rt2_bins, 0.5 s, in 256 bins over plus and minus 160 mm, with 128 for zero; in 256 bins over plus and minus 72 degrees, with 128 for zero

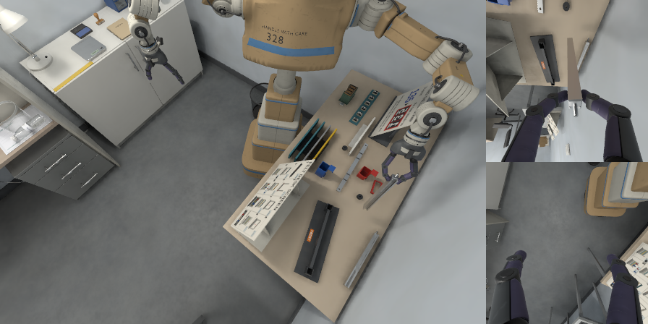R 317 -489 438, 0 0 -100, 0 100 0, 126, tips 0 -74 146, 0 74 147. L 563 424 383, 51 -4 -86, 22 97 8, 13, tips 0 27 145, 0 -3 146. Base. Camera 934 25 1149, -39 -14 -91, -22 97 -5

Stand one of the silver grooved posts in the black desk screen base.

0 128 127 128 128 128 128 0 128 128 128 128 128 128 157 53 98 124 140 128 255 128 128 128 128 128 128 128 128 128
